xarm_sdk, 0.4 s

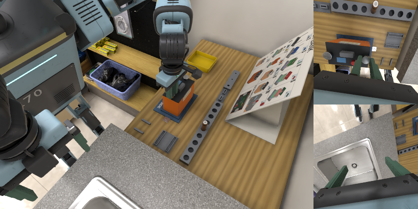R 461 -101 328, 0 0 -100, 0 100 0, 110. L 415 311 132, 0 0 -100, 0 -100 0, 23. Base. Camera 701 -58 692, -42 42 -80, 76 65 -6
right.set_servo_cartesian([460.8, -100.7, 328.3, 179.9, 0.0, 180.0])
right.set_gripper_position(850)
left.set_servo_cartesian([414.5, 310.9, 131.7, -179.9, 0.0, -0.2])
left.set_gripper_position(177)
base.move(0.0, 0.0, 0.0)

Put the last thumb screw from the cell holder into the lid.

right.set_servo_cartesian([461.0, -100.7, 328.3, 179.9, 0.1, 179.9])
left.set_servo_cartesian([414.5, 310.8, 129.6, -179.9, 0.1, -34.3])
left.set_gripper_position(254)
